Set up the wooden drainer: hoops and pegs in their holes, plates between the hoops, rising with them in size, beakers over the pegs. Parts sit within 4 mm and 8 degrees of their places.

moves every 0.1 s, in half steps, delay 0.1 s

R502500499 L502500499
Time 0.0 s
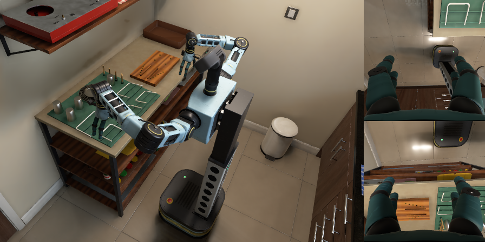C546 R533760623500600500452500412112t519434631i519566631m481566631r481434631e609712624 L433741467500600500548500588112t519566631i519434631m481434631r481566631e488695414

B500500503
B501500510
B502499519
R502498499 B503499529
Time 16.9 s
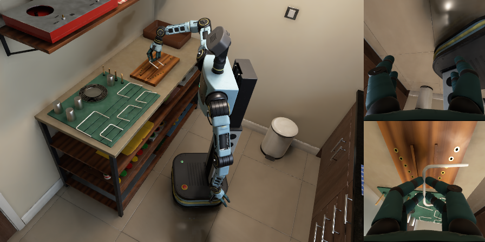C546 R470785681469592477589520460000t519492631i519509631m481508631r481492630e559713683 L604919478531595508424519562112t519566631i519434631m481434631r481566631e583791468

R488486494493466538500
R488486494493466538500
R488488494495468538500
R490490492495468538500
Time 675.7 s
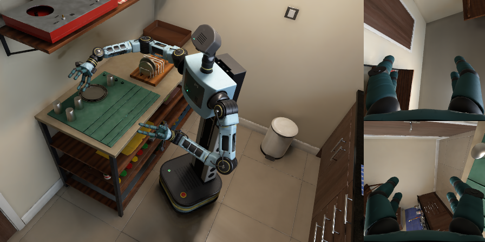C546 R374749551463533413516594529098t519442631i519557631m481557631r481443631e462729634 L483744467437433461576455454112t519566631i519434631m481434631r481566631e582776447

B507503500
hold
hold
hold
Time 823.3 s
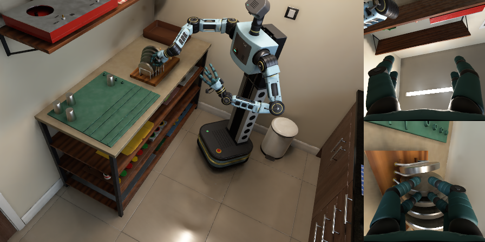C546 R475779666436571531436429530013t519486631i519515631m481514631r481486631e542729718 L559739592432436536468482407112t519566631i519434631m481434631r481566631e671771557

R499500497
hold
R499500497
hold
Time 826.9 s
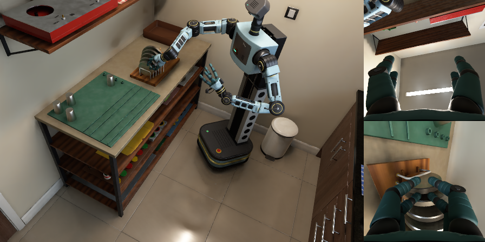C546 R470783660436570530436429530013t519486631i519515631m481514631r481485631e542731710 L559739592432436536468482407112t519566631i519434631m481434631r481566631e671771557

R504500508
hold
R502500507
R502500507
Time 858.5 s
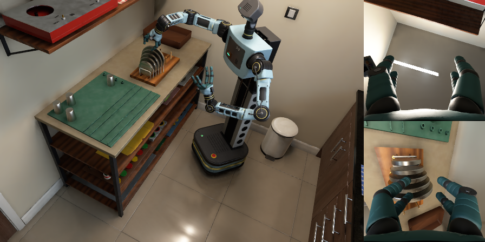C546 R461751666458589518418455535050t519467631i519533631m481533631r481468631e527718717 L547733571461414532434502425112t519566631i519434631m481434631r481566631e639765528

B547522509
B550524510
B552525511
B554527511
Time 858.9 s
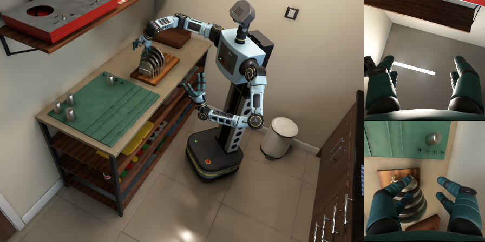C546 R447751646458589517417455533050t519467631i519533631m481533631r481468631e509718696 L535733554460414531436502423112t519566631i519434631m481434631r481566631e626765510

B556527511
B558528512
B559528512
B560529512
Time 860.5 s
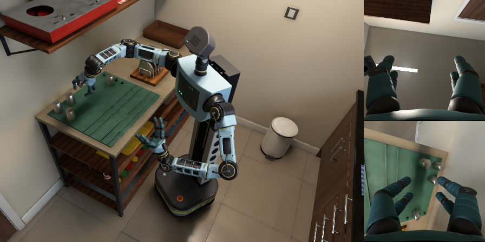C546 R381751534456589511414455521050t519467631i519533631m481533631r481468631e437718596 L481733455456414525447502415112t519566631i519434631m481434631r481566631e579765428

B534516507
B529514506
B525511505
B520509504
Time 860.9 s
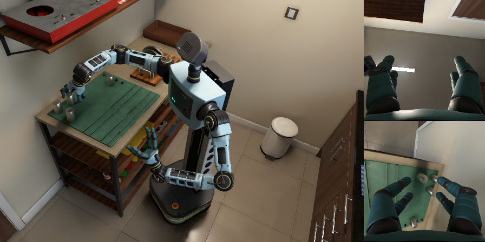C546 R373751518456589510413455520050t519467631i519533631m481533631r481468631e428718582 L475733441456414524449502414112t519566631i519434631m481434631r481566631e573765416

B515507503
B511505502
B506503501
hold
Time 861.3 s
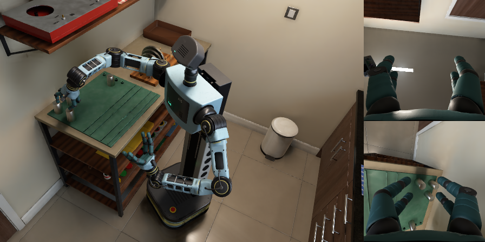C546 R370751513456589510413455519050t519467631i519533631m481533631r481468631e425718576 L472733436456414524449502414112t519566631i519434631m481434631r481566631e571765411

hold
hold
hold
hold
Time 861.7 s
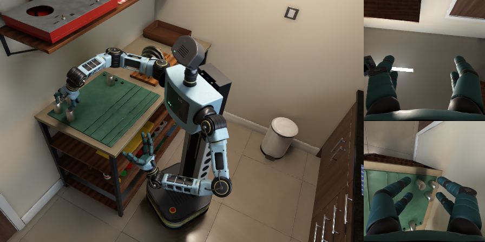C546 R370751513456589510413455519050t519467631i519533631m481533631r481468631e425718576 L473733437456414524449502414112t519566631i519434631m481434631r481566631e571765411

hold
hold
hold
R492520525496504491500
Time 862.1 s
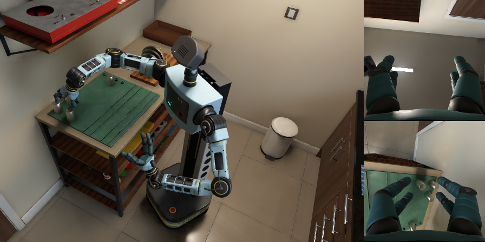C546 R370751513456589510413455519050t519467631i519533631m481533631r481468631e425718576 L472733436456414524449502414112t519566631i519434631m481434631r481566631e571765411

R479544551494510483500
R468568578491514472500
R461580593489518468500
R458586603486518464500
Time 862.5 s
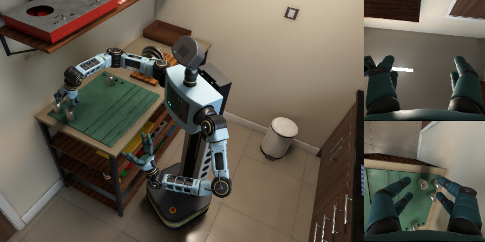C546 R367759521466594509410465525050t519467631i519533631m481533631r481468631e426721581 L472733436456414524449502414112t519566631i519434631m481434631r481566631e571765411

R457588605487518462500
R458588603487518462500
R458588598488518465500
R467588580490516473500
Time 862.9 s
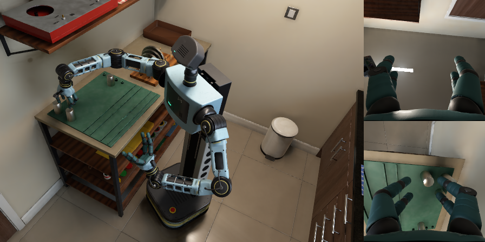C546 R360774538488599504408488537050t519467631i519533631m481533631r481468631e427725583 L472733436456414524449502414112t519566631i519434631m481434631r481566631e571765411

R477584558493512480500
R490570533
R497552517
R502532504
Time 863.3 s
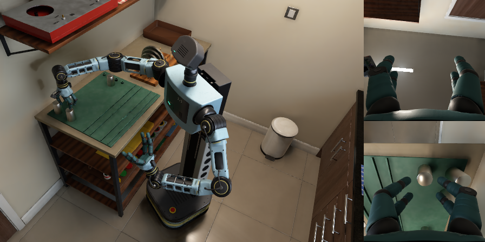C546 R356788548500600500410500543050t519467631i519533631m481533631r481468631e426729579 L472733436456414524449502414112t519566631i519434631m481434631r481566631e571765411

hold
hold
hold
hold
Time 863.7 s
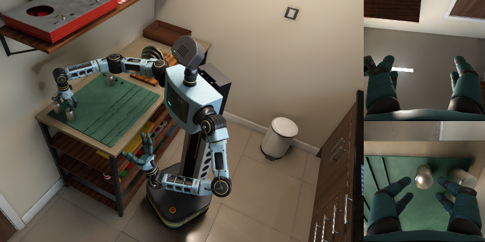C546 R356790548500600500410500543050t519467631i519533631m481533631r481468631e426730579 L472733436456414524449502414112t519566631i519434631m481434631r481566631e571765411

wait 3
R503518499
R501538498
R502550497
R504550498
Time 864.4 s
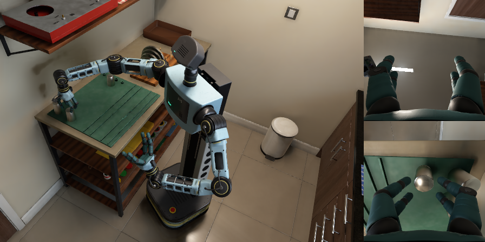C546 R356795547500600500410500543050t519467631i519533631m481533631r481468631e426732578 L472733436456414524449502414112t519566631i519434631m481434631r481566631e571765411

R503542499
R504534500
R503522502
hold
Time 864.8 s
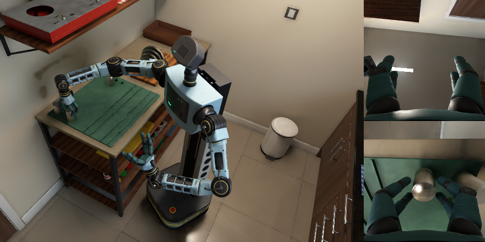C546 R356802547500600500410500543050t519467631i519533631m481533631r481468631e426734577 L472733436456414524449502414112t519566631i519434631m481434631r481566631e571765411

hold
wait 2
Rt500505500i500495500m500495500r500505500
hold
Rt500505500i500495500m500495500
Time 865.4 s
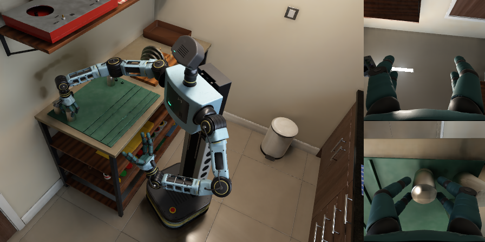C546 R356802547500600500410500543045t519469631i519531631m481531631r481469631e426734577 L472733436456414524449502414112t519566631i519434631m481434631r481566631e571765411

Rt500505500i500495500m500495500r500505500
Rt500505500i500495500m500495500
Rt500505500i500495500m500494500r500504500
Rt500501500i500499500m500494500r500504500
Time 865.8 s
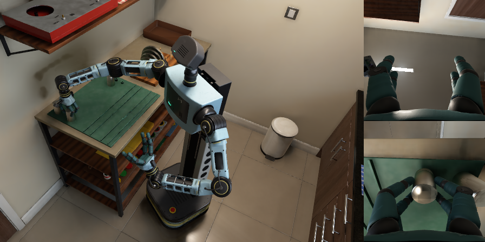C546 R356802547500600500410500543034t519475631i519525631m481525631r481475631e426734577 L472733436456414524449502414112t519566631i519434631m481434631r481566631e571765411

Rt500501500i500499500m500499500r500500501
Rt500505499i500493498m500493498r500506499
Rt500509497i500487496m500488496r500512496
hold
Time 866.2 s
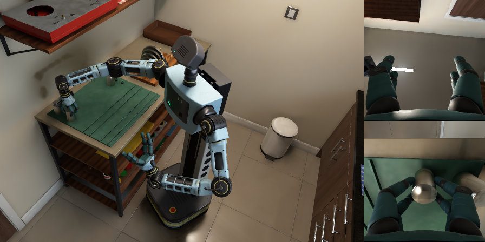C546 R356802547500600500410500543032t519476631i519524631m481523631r481476631e426734577 L472733436456414524449502414112t519566631i519434631m481434631r481566631e571765411

Ri500489497r500510497
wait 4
R503496499
R503492499
R503484499
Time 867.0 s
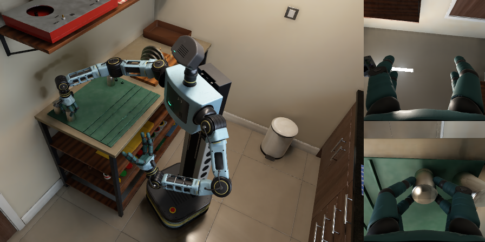C546 R356802547500600500410500543031t519477630i519524631m481523631r481477630e426734576 L472733436456414524449502414112t519566631i519434631m481434631r481566631e571765411

R503474499
R504460500
R504442500
R503422502
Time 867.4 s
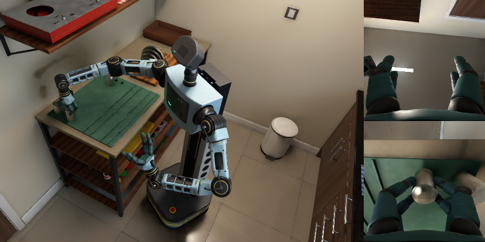C546 R356797547500600500410500543031t519477630i519524631m481523631r481477630e426732578 L472733436456414524449502414112t519566631i519434631m481434631r481566631e571765411

R502402501t499508498i500487497m500487496r500511497
R503396499t499509498i500485496m500485495r500512496
R503404499t499510497i500484495m500484494r500514495
R503428499
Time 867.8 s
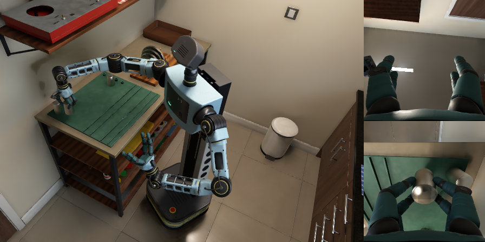C546 R356783547500600500410500543030t519477631i519523631m481522631r481477630e426727580 L472733436456414524449502414112t519566631i519434631m481434631r481566631e571765411

Rm500484495r500514496
R503482499
R504494500
hold
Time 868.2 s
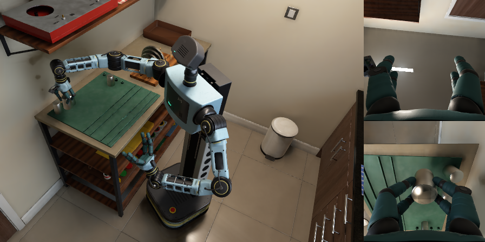C546 R356776547500600500410500543030t519477631i519523631m481522631r481477630e426725580 L472733436456414524449502414112t519566631i519434631m481434631r481566631e571765411

hold
B499500499
B495498492
B487493479
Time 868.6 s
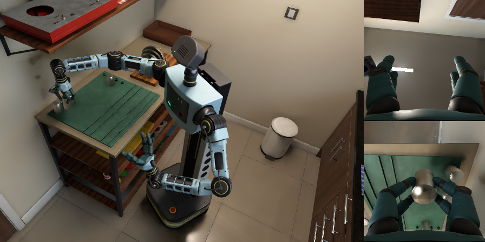C546 R357776549500600500410500544030t519477631i519523631m481522631r481477630e427725581 L472733437456414524448502414112t519566631i519434631m481434631r481566631e571765412

B478489465
B470485452
B463483441
B458481433
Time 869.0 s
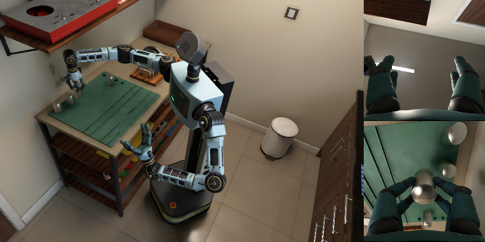C546 R373776593500600500419500558030t519477631i519523631m481522631r481477630e444725609 L468733464461414531435502424112t519566631i519434631m481434631r481566631e563765420

B456480429
B455480428
Rt500507499i500490498m500489497r500509498 B456480430
R503498497500500500500i500489497r500510497 B460482436
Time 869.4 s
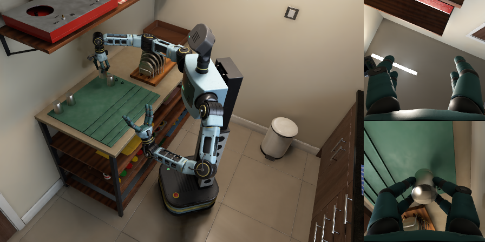C546 R404776645500600500433500574030t519477631i519523631m481522631r481477630e477725644 L469733498468414539420502440112t519566631i519434631m481434631r481566631e552765435

Rt499509498i500487497m500487496r500512497 B466484445
Rt499510497i500485495m500485495r500514496 B473487457
Rt499511497r501515495 B482491470
Rm501484495 B491496484
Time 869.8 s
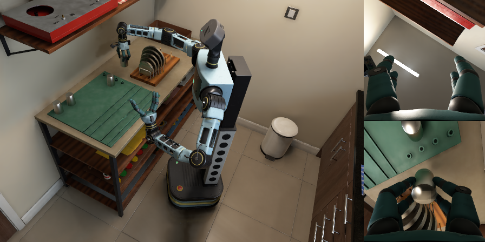C546 R425776669500600500442500581030t519477631i519523631m481522631r481477630e501725663 L473733516473414542414502449112t519566631i519434631m481434631r481566631e547765446

Rt500507498i501490497m501489497r501509497 B498496491
B502489486
B503477471
Rt499507498 B504466456
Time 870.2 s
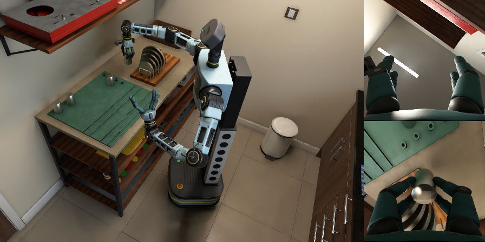C546 R430775679500600501446499584030t519477631i519523631m481522631r481477630e506725671 L470734523475413543411503454112t519566631i519434631m481434631r481566631e541765452

B504457444
Rt499509497i501487496m501487496r501512496 B504451436
Rt499510497i501485495m501485495r501514496 B504447430
Ri501484495m501484495r501514496 B504446428
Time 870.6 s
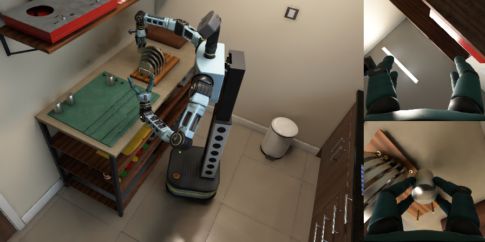C546 R453776727500600500463500593030t519477631i519523631m481522631r481477630e527725703 L463733566484414548404502471112t519566631i519434631m481434631r481566631e519765481

Rm501484495r501514496 B503447430
Ri501485495m501484495r501514496 B503451435
Ri501485495m501484495r501514496 B504457443
B503465453
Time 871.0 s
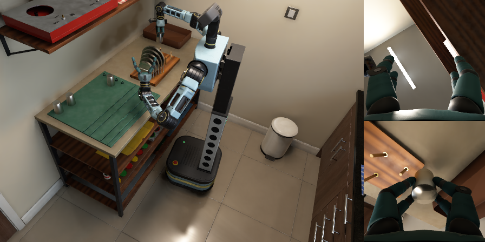C546 R487777769500600500482500598030t519477631i519523631m481522631r481478630e554725731 L465733610494414550400502491112t519566631i519434631m481434631r481566631e502765514

B502475467
Rt500507498i501490497m501489497r501509498 B502487482
Ri501489497r501510497
Rt499509498i501487497m501487496r501512497
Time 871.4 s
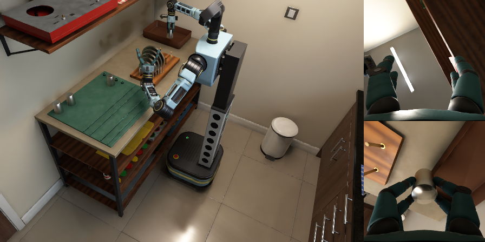C546 R500776781500600500489500599030t519477631i519523631m481522631r481477630e564725739 L467733624497414550400502497112t519566631i519434631m481434631r481566631e498765526

R499496494t499510497i501485496m501485495r501514496
Ri501484495m501484495
Ri501484495m501484495r501514496
Ri501485495m501484495r501514496
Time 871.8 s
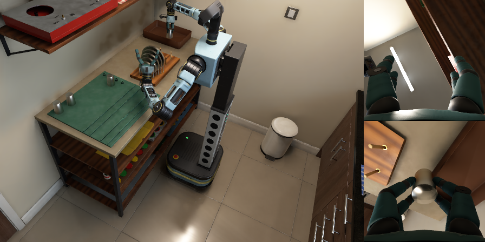C546 R499776780500600500488500599030t519477631i519523631m481522631r481478630e563725738 L467733623497414550400502497112t519566631i519434631m481434631r481566631e498765526

Ri501485495m501484495r501514495
hold
hold
hold
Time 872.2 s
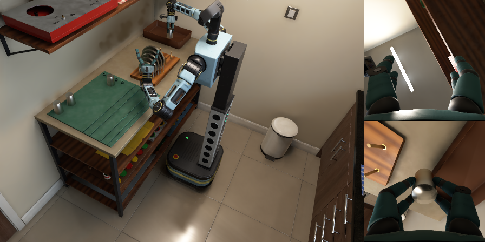C546 R499776780500600500488500599030t519477631i519523631m481522631r481478630e563725738 L467733623497414550400502497112t519566631i519434631m481434631r481566631e498765526

hold
R489496465500490500500
R474492432500480500500
R458490398500470500500
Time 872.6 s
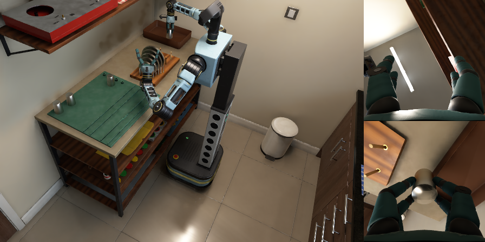C546 R496776774500600500482500598030t519477631i519523631m481522631r481478630e564725738 L467733623497414550400502497112t519566631i519434631m481434631r481566631e498765526

R451488379500466500500
R446488368500462500500
R446488364498460501500
R446488364498460501500
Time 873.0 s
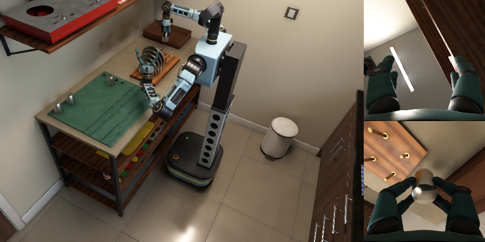C546 R488774756500600501464499593030t519477631i519523631m481522631r481478630e562726738 L467733623497414550400502497112t519566631i519434631m481434631r481566631e498765526

R446488364498460501500
R444488365498460501500
R445490367497460499500
R452500381499464498500
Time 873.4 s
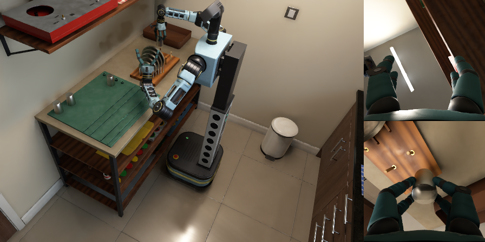C546 R478773734500600500444500583030t519477631i519523631m481522631r481478630e555726735 L467733623497414550400502497112t519566631i519434631m481434631r481566631e498765526

R461512403500470500500
R477524438
R490528467
R499522489t499507499i501490497m501489497r501509498
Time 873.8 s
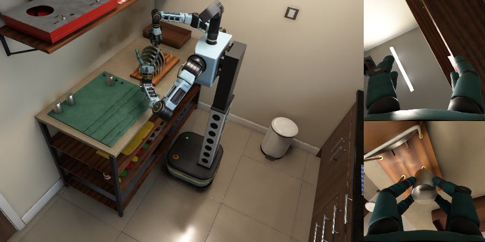C546 R473776722500600501433500575030t519477631i519523631m481522631r481478630e548728732 L467733623497414550400502497112t519566631i519434631m481434631r481566631e498765526

Ri501490497m501489497r501509498
Ri501489497m501489497r501509498
Rt500507498i501490497m501489497r501510497
hold
hold
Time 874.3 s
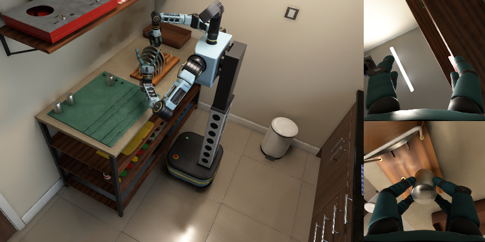C546 R472778721500600500433500575030t519477631i519523631m481522631r481477630e548729732 L467733623497414550400502497112t519566631i519434631m481434631r481566631e498765526

hold
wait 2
R502520499500498500500
R502544499
R502566499
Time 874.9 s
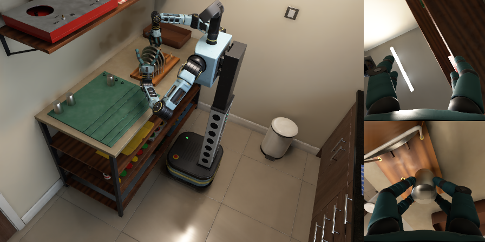C546 R472780722500600500433500574030t519477631i519523631m481522631r481477630e548730731 L467733623497414550400502497112t519566631i519434631m481434631r481566631e498765526

R502576499
R502572499t499508497i501488496m501488496r501511496
R503560501t499509497i501486495m501486495r501513496
R503544501t499510497i501484495m501484495r501514496
